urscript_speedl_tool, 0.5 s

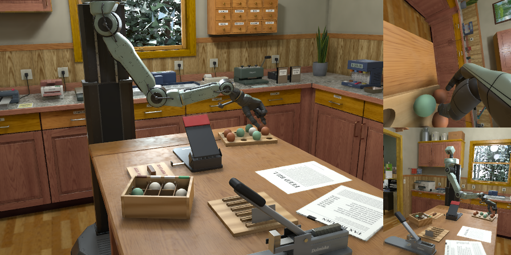R 339 513 1855, 46 79 -40, 67 -1 75, 25, tips 19 25 149, 19 87 150, 8 52 89, -14 49 80. Base. Camera 574, -1 27 96, 100 2 0

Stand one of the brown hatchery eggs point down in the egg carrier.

speedl(in_tool([0.010, -0.001, 0.013, -0.02, 0.01, 0.00]), a=5)
rq_move(204)
set_thumb([0.000, 0.004, 0.000])
set_index([0.000, -0.007, 0.000])
set_middle([0.000, 0.000, 0.000])
set_ring([0.000, 0.000, 0.000])
set_base([0.000, 0.000, 0.000])
